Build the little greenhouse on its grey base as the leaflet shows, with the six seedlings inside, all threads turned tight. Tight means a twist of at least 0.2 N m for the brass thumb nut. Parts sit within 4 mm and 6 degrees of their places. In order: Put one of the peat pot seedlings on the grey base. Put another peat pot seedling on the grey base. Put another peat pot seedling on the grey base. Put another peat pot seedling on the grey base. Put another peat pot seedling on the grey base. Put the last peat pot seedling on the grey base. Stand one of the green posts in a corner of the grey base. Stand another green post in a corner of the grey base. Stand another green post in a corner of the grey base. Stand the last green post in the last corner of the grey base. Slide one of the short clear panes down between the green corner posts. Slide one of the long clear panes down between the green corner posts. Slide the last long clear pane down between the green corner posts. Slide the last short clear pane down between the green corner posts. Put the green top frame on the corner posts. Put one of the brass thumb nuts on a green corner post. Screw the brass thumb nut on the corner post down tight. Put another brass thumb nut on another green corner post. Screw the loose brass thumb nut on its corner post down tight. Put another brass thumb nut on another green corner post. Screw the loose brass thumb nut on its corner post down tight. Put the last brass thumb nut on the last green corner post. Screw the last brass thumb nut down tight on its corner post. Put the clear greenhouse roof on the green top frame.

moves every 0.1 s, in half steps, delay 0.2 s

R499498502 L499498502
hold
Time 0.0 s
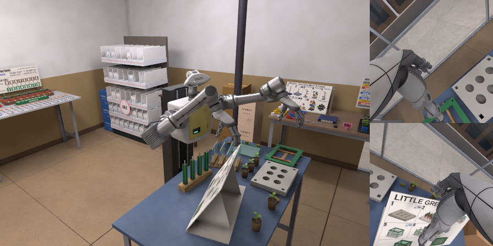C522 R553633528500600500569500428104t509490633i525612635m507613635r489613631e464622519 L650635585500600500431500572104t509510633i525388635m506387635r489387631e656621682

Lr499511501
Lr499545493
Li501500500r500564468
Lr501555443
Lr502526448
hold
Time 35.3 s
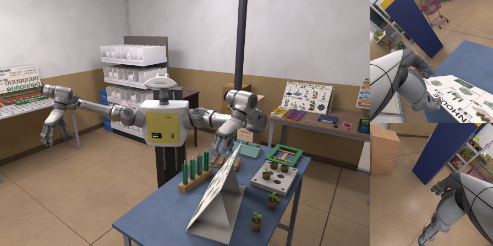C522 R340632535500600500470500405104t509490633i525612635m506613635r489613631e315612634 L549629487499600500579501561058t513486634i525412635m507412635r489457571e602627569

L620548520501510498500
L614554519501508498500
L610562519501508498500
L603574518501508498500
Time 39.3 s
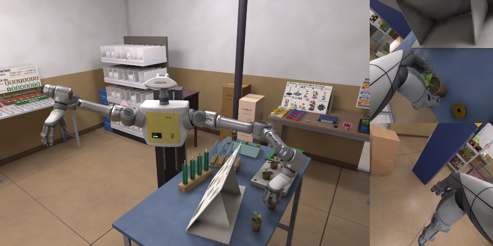C522 R340632535500600500470500405104t509490633i525612635m506613635r489613631e315612634 L605702495500600500588500548043t514479634i525420635m507421635r489457571e614649590

Lt501496500i500504500m500505500
Lt500501500i500504500m499500500
Lt500497500i500501500m500501499
Lt501491499i500502500m500504499r500500498
Lt501484497i499504499m500507498r500500497
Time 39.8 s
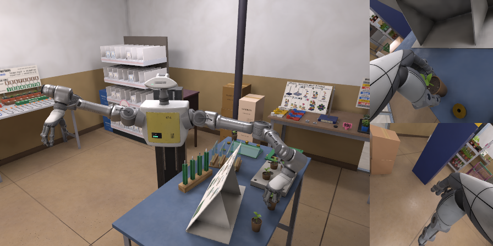C522 R340632535500600500470500405104t509490633i525612635m506613635r489613631e315612634 L605701495500600500588500548039t514479634i526424635m507424635r489457571e614649590

Lt501485497i499505499r500500497
Lt501485497i499508498m499509497r500500497
Lt501486497r500500497
Lt501486497r500500497
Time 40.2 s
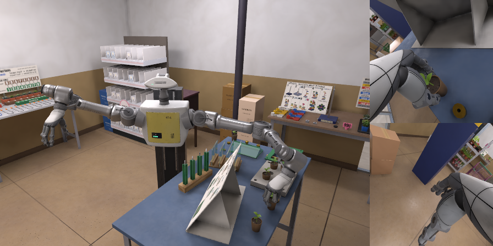C522 R340632535500600500470500405104t509490633i525612635m506613635r489613631e315612634 L605702495500600500588500548036t514476634i525423635m507424635r489457568e614649590

Lt501486497i499507499m500508498r500499497
Lt501486497r500499497
L499498502t501485497r500499497e497516494
Lt501486498r500499497e494536495
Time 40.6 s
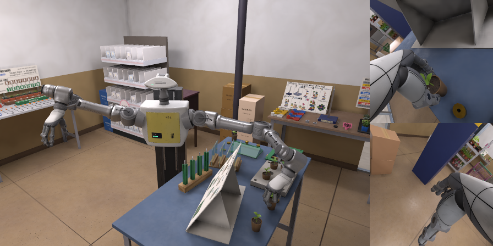C522 R340632535500600500470500405104t509490633i525612635m506613635r489613631e315612634 L605702495500600500588500548036t514477634i525424635m506425635r489456565e614649590

Lt501486497e490552493
Lt501486497r500499498e486560488
Lt501485497r500498499e483556484
Lt501485497e482552484
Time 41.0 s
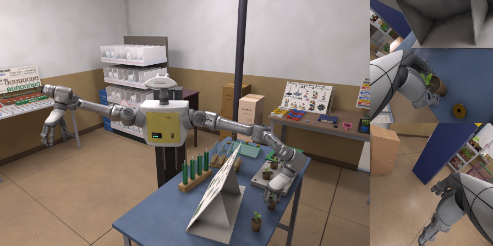C522 R340632535500600500470500405104t509490633i525612635m506613635r489613631e315612634 L605701495500600499588500548036t514477634i525424635m506425635r489455561e612659589

Lt500485497
Lt500485497
Lt500485497
Lt500485497
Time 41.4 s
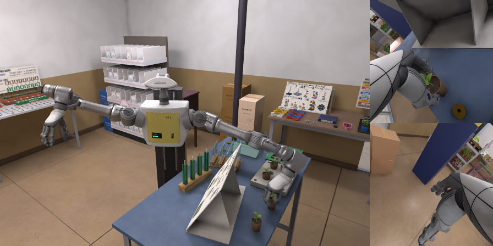C522 R340632535500600500470500405104t509490633i525612635m506613635r489613631e315612634 L605702495500600499588500548036t514477634i525424635m506425635r489453560e610665588

Lt500485497
L501490503t500485497
L500466504500498500500t500485497
L503442511500492500500t500485497
L512428529500480500500t500485497
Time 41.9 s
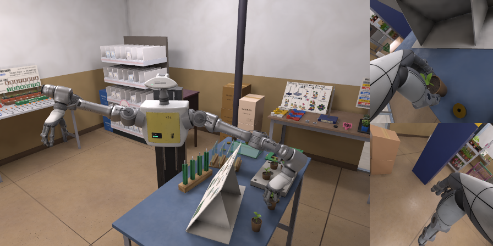C522 R341632535500600500470500405104t509490633i525612635m506613635r489613631e315612634 L605697495500600500587500549036t514477634i525424635m506425635r489453560e610664588

L522428548500464500500t500485497
L532442564500452500500t500485497e534472595
L534458572500444500500t500485497e529482603
L534472572499442502500t500485497
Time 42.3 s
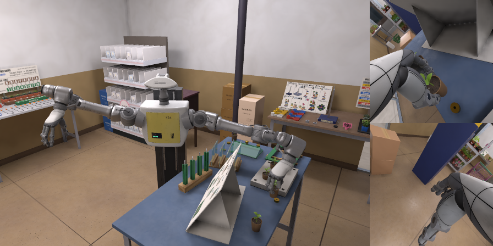C522 R340632535500600500470500405104t509490633i525612635m506613635r489613631e315612634 L609685504501600500572499569036t514477634i525424635m506425635r489453560e617657602

L534480572499442502500t500485497
L534488574502442501500t500485497
L534494572503442499500t500486497
L536500573503442499500t500486497
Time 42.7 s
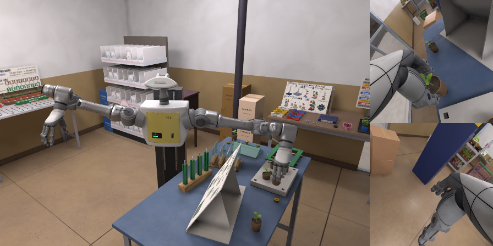C522 R340632535500600500469500405104t509490633i525612635m506613635r489613631e315612634 L617680520500600499536501593036t514477634i525424635m506425635r489453560e620658625

L535508570502444501500t500485497
L530522563502450501500t500485497
L524534549503460499500t500485497
L514544530501478498500t499486497
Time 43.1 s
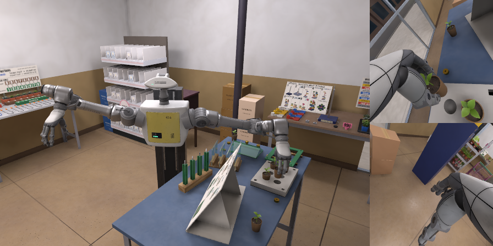C522 R340632536500600500470500405104t509490633i525612635m506613635r489613631e315612634 L625683536500600500491500600036t514477634i525424635m506425635r489453560e618665640

L504544513500492500500t499486497
L500526504t499486497
L499508502503500499500t499485497
Lt499485497
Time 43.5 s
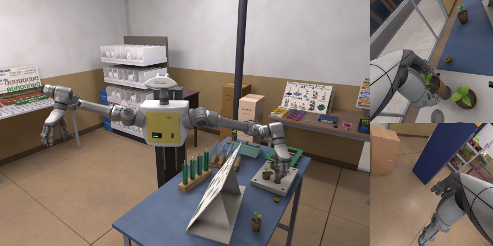C522 R340632535500600500470500405104t509490633i525612635m506613635r489613631e315612634 L627690538500600500484500599036t514477634i525424635m506425635r489453560e616671645

Lt499486497
L501502503t499486497
L500512504497500501500t499486497
L500520504t499486497
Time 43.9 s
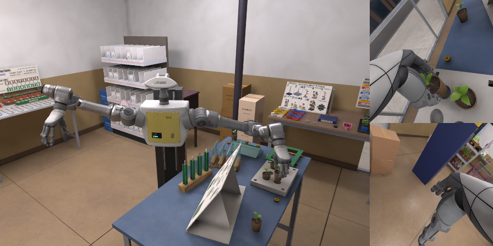C522 R340632535500600500470500405104t509490633i525612635m506613635r489613631e315612634 L627690538501600501484499599036t514477634i525424635m506425635r489453560e616670645

L498524504t499486497
L499524502t499486497
L499524502t499486497
L499520502t499486497
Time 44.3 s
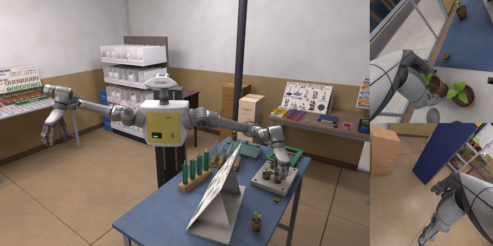C522 R340632535500600500470500405104t509490633i525612635m506613635r489613631e315612634 L626695539500600500484500599036t514477634i525424635m506425635r489453560e615674646

L499510502t499486497
Lt499486497
Lt499486497
Lt499486497
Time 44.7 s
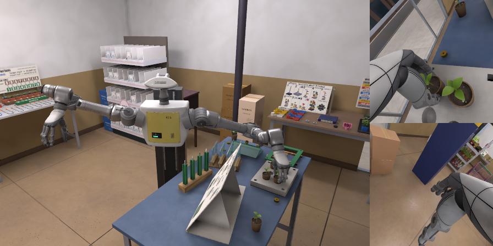C522 R340632535500600500470500405104t509490633i525612635m506613635r489613631e315612634 L626698539500600500484501599036t514477634i525424635m506425635r489453560e614675647

Lt499491498i500505499m500505498
Lt500498500i500501500m500501500
Lt500501500i500499500m500499500
hold
Li500499500m500499500
Lt500501500i500499500m500499500
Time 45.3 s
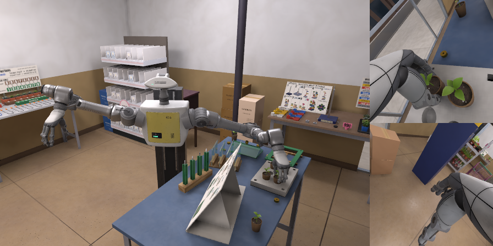C522 R340632535500600500470500405104t509490633i525612635m506613635r489613631e315612634 L626698539500600499484501599039t514479634i526422636m506424636r489453560e614675647

Lt499503500i500496500m500496500
Lt499508500i500493500m500491500r500502504
Lt499508500i500491500m500490500r500503507
Lt499505500r500503507
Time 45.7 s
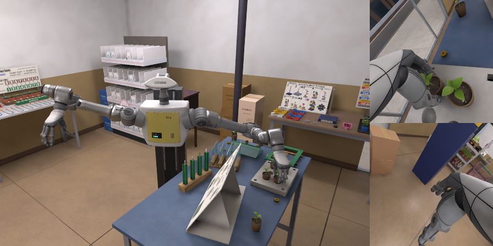C522 R340632535500600500470500405104t509490633i525612635m506613635r489613631e315612634 L626698539500600500484501599044t513480634i526420636m506421636r489453560e614675647

Lt500501500r500501506
Lr500501504
Lr500500503
hold
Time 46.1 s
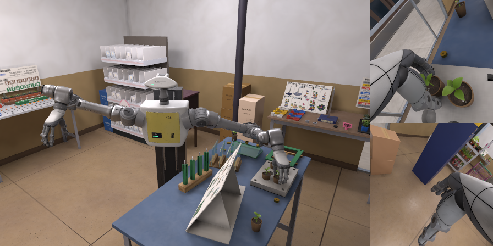C522 R340632535500600500470500405104t509490633i525612635m506613635r489613631e315612634 L626698539500600500484501599058t512486634i526412636m506413636r489456569e614675647

L501490503r500500501
L501468503
L499442502
L496422498
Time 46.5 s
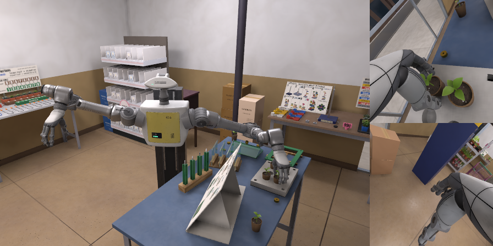C522 R340632535500600500470500405104t509490633i525612635m506613635r489613631e315612634 L627697539500600500484500599057t513486634i526412636m506413636r489457571e614674647

L491416491500502500500
L479428471500508500500
L465446446500514500500
L450464419500522500500
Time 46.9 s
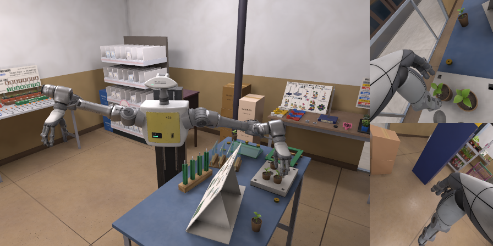C522 R340632536500600500470500405104t509490633i525612635m506613635r489613631e315612634 L624679536500600499487501599057t513486634i526412636m506413636r489457571e618665641

L438474402500526500500
L432484397500528500500
L430492396497528501500
L430498396496528500500
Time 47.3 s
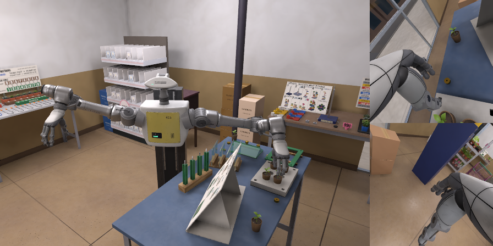C522 R340632535500600500470500405104t509490633i525612635m506613635r489613631e315612634 L614674518500600501502499600057t513486634i526412636m506412636r489457571e621652623

L435502400497526501500
L443504407496524503500
L445504410495524502500e473540400
L440512408496524500500e461564385
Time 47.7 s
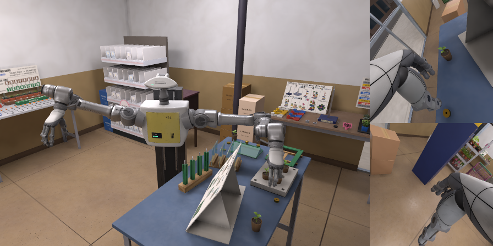C522 R340632535500600500469500405104t509490633i525612635m506613635r489613631e315612634 L599674496501600502522498597057t513486634i526412636m506412636r489457571e618641602

R501498503 L433516399497526501500
L430524400497528501500
L435530408496526498500
L452536432496518498500
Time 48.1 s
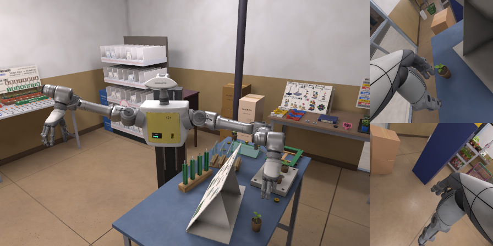C522 R341632535500600500470500405104t509490633i525612635m506613635r489613631e315613634 L587677475500600501540499592057t513486634i526412636m506412636r489457571e607653577

L469538459497512501500
L485530481
L494514495
L497502501498500499500
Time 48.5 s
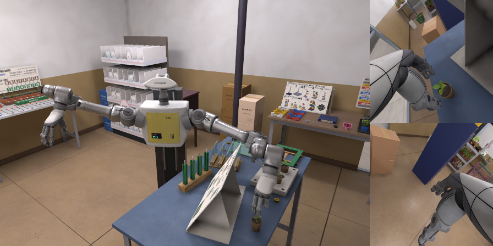C522 R340632535500600500470500405104t509490633i525612635m506613635r489613631e315612634 L578685462500600501551500586057t513486634i526412636m506412636r489457571e599658566

hold
hold
L499510502
L499526502
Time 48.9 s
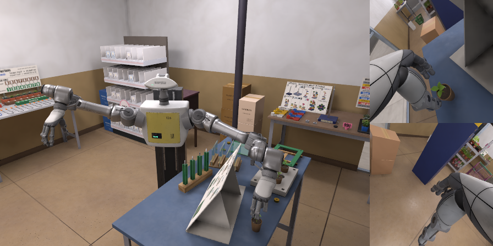C522 R340632535500600500470500405104t509490633i525612635m506613635r489613631e315613634 L577686462500600500552500586057t513486634i526412636m506412636r489457571e599658566

L499544502
L501558503
L501556503
L499544502
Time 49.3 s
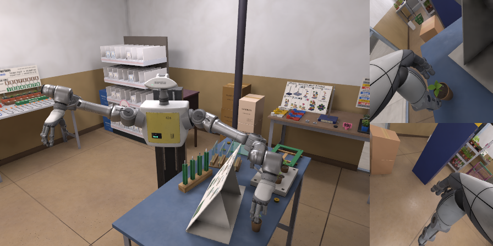C522 R340632535500600500470500405104t509490633i525612635m506613635r489613631e315613634 L577695462500600500552500586057t513486634i526412636m506412636r489457571e599662567

L499526502
hold
L501500503
hold
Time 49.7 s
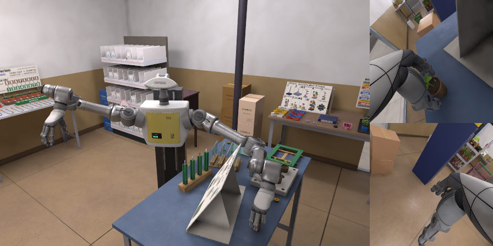C522 R340632535500600500470500405104t509490633i525612635m506613635r489613631e315613634 L577702462500600500552500586057t513486634i526412636m506412636r489457571e599666568

Lm500501500
Lt501496500i500504500m500504500
Lt501495500i500505500m500505500
Li500505500m500506500
Lt501496500i500505500m500506500
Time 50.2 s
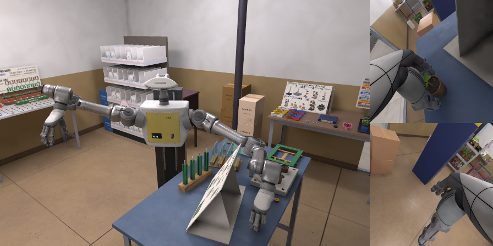C522 R340632535500600500470500405104t509490633i525612635m506613635r489613631e315613634 L577702462500600500552500586052t513483634i526415636m506416636r489457571e599666568

Lt501496500i500505500m500506500
Li500505500m500506500
Lt501496500i500506500m500506500
Lt501496500i500506500m500506500
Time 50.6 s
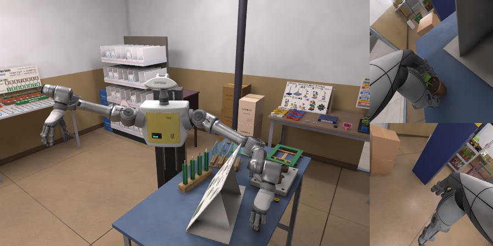C522 R340632535500600500470500405104t509490633i525612635m506613635r489613631e315613634 L577702462500600500552500586041t514479634i526421636m506423636r489457571e599666568

Lt500501500i500506500m500501499
Lt500496499i500502499m500502498
Lt501489498i499503499m500504498r500500498
Lt502482497i499504498m500507498r500500497
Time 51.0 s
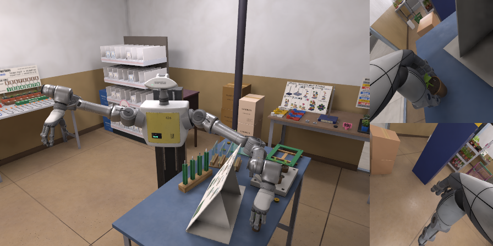C522 R340632535500600500470500405104t509490633i525612635m506613635r489613631e315613634 L577702462500600500552500586038t514480634i526425636m506426635r489457571e599666568

Lt501484497i499506498r500500497
Lt501485497i499508498m500508498r500500497
Lt501486498r500500497
Lt501486497r500500497
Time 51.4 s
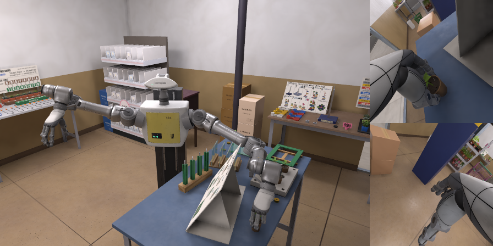C522 R340632535500600500470500405104t509490633i525612635m506613635r489613631e315613634 L577702462500600500552500586036t514477634i526424635m506426635r489457567e599666568

Lt501486497r500499497
L499482502t501485497i499507499r500499497
L499460502t501485497r500499497
L499428502t501485497r500499497
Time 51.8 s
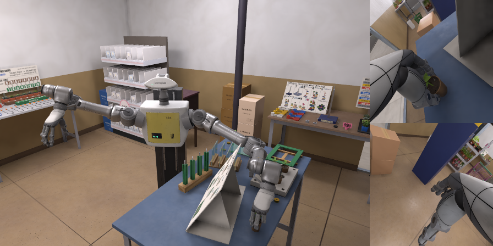C522 R340632535500600500470500405104t509490633i525612635m506613635r489613631e315613634 L577699462500600500552500586036t514477634i526425635m506426635r489456564e599665568

L501400503t501485497
L499386502t501485497r500499498
L499386502t501485497r500498499
L501406503t501485497
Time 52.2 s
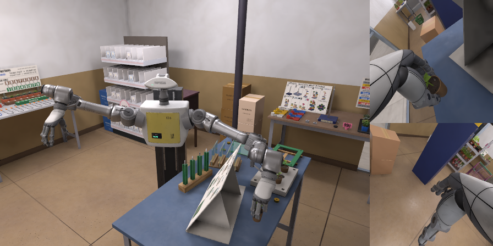C522 R340632535500600500470500405104t509490633i525612635m506613635r489613631e315613634 L577679462500600500551500586036t514477634i526425635m506426635r489455561e599657566

L501432503t501485497
L501460503t501485497
L501482503t501485497
Lt501485497
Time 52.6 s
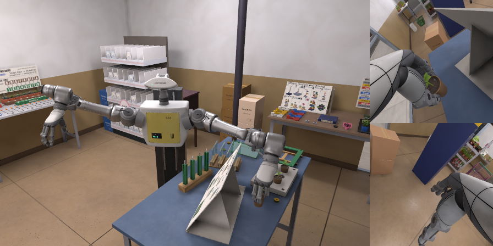C522 R340632535500600500470500405104t509490633i525612635m506613635r489613631e315613634 L577666462500600500552500586036t514477634i526425635m506426635r489453560e598649563

Lt501485497
L499498502t501485497m500507498
Lt501485497
Lt501485497
Lt501485497 B498498507
Lt501485497 B494495520
Lt500485497 B490491533
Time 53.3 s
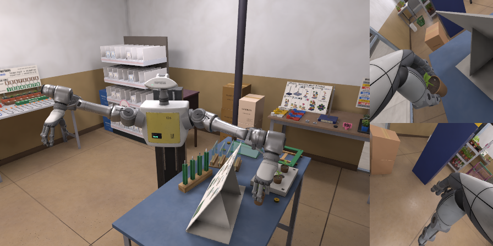C522 R340632535500600500470500405104t509490633i525612635m506613635r489613631e315612633 L577666462500600500551500586036t514477634i526425635m507426635r489453560e598649564

Lt500485497 B487488544
Lt500485497 B485485554
Lt500485497 B482483563
Lt500485497 B480481570
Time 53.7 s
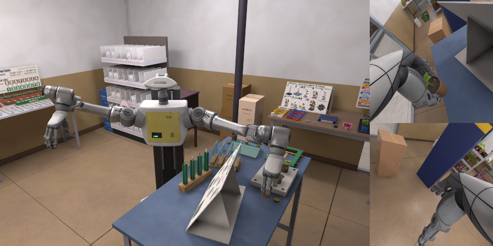C522 R353632525500600500483500402104t509490633i525612635m506613635r489613631e314612620 L597666484500600500540500592036t514477634i526425635m507426635r489453560e604649587

Lt500485497 B479479574
Lt500485497 B479478576
Lt500485497 B479479576
Lt500485497 B480480572
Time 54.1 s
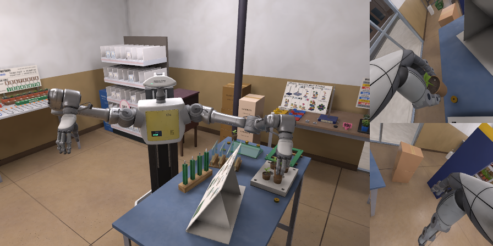C522 R375632513500600500505500400104t509490633i525612635m506613635r489613631e316613596 L623666526500600500518500598036t514477634i526425635m507426635r489453560e607649628

Lt500485497 B481482567
Lt500485497 B483484559
Lt500485497 B486487550
Lt500485497 B489490539
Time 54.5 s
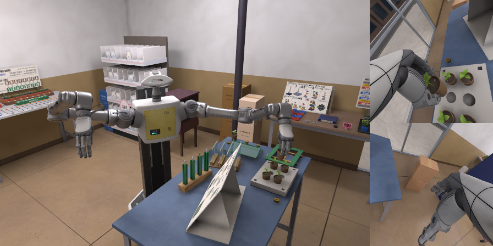C522 R398632506500600500525500403104t509490633i525612635m506613635r489613631e324613575 L637666569500600500498500600036t514477634i526425635m507426635r489453560e601649665

Lt500485497 B493493526
Lt500485497 B496496512
Lt500485497
Lt500485497
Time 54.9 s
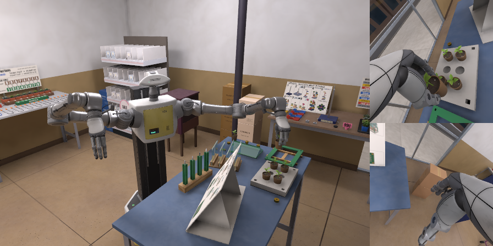C522 R407632504500600500533500405104t509490633i525612635m506613635r489613631e328613567 L641666587500600500490500599036t514477634i526425635m507426635r489453560e597649680

Lt500485497
Lt500485497
Lt500485497
Lt500485497
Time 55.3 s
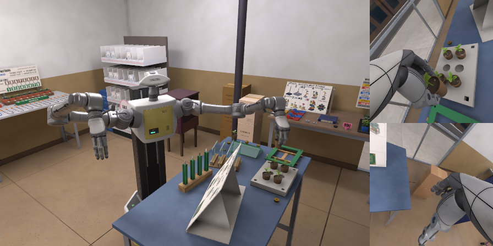C522 R407632504500600500533500406104t509490633i525612635m506613635r489613631e327613567 L641666587500600500490500599036t514477634i526425635m507426635r489453560e597649680

Lt500485497
Lt500485497
Lt500485497
Lt500485497
L494488495500498500500t500485497
L486476484500496500500t500485497
L472484463500492500500t500485497
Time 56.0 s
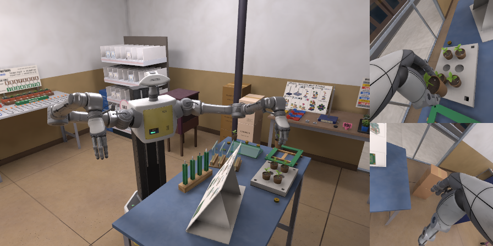C522 R407632504500600500533500405104t509490633i525612635m506613635r489613631e327613568 L641666587500600500490500599036t514477634i526425635m507426635r489453560e597649679

L461506441500486500500t500485497
L449538424500482500500t500485497
L443560414498482499500t500485497
L449578426498484499500t500485497
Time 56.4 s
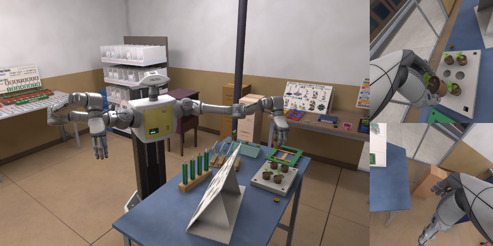C522 R407632504500600500533500405104t509490633i525612635m506613635r489613631e327613567 L633667574500600500480500598036t514477634i526425635m507426635r489453560e596651672

L462588444498486499500t500485497
L476582467t500485497
L489566487t500485497
L497540501t500485497
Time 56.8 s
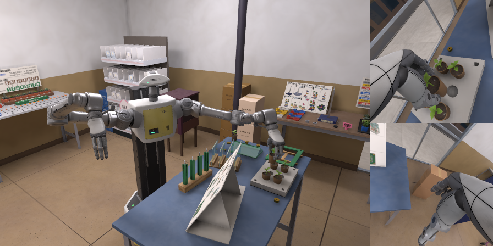C522 R407632504500600500533500406104t509490633i525612635m506613635r489613631e327612568 L624683561500600500471500596036t514477634i526425635m507426635r489453560e593662665

L498516504t500485497
Lt500485497
Lt500485497
Lt500485497
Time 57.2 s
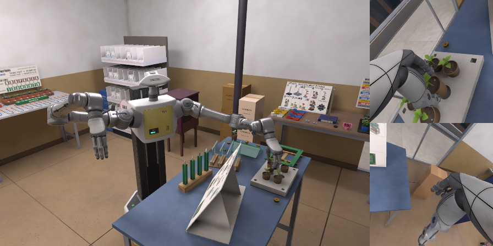C522 R407632504500600500533500405104t509490633i525612635m506613635r489613631e327612568 L624690561500600500471500596036t514477634i526425635m507426635r489453560e592665666

L501496503500498500500t500485497
L499500502t500485497
L497510501501500498500t500485497
L496520503t500485497
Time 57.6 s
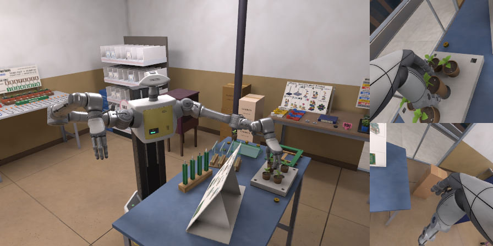C522 R407632504500600500533500405104t509490633i525612635m506613635r489613631e327612568 L624690561500600500470500595036t514477634i526425635m507426635r489453560e592665666

L498524504t500485497
L499524502499500497500t500485497
L501524503t500485497
L499518502500500500500t500485497
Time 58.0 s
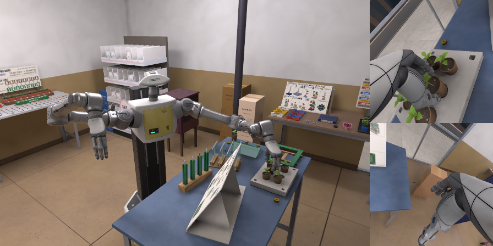C522 R407632504500600500533500406104t509490633i525612635m506613635r489613631e327612568 L623696561502600500470500595036t514477634i526425635m507426635r489453560e592668667

L499508502t500485497
L499502502t500485497
Lt499485497
Lt499485497
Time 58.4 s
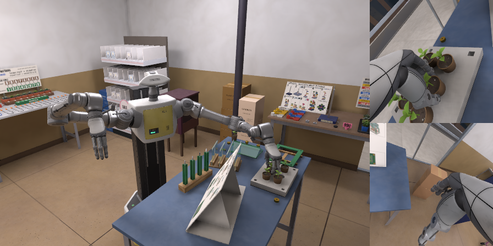C522 R407632504500600500533500405104t509490633i525612635m506613635r489613631e327612568 L623698561502600500470500595036t514477634i526425635m507426635r489453560e591669667

Lt499485497m500506498
Lt499485497
L500498504t499485497
Lt499485497
Lt499485497
Lt499485497
Lt499485497
Lt499487498m500506499
Lt500494499i500503499m500503499
Lt500501500i500499500m500500499
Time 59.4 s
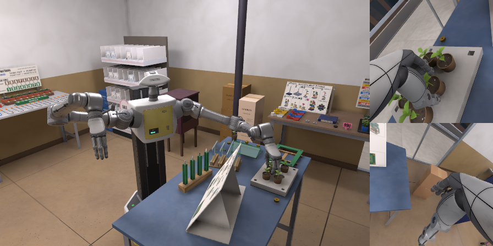C522 R407632504500600500533500405104t509490633i525612635m506613635r489613631e327612568 L624698561502600500470500595036t514477634i526425635m507426635r489453560e591669667

Lm500499500
Li500499500m500499500
Lt500501500i500499500m500499500
Lt500502500i500498500m500498500
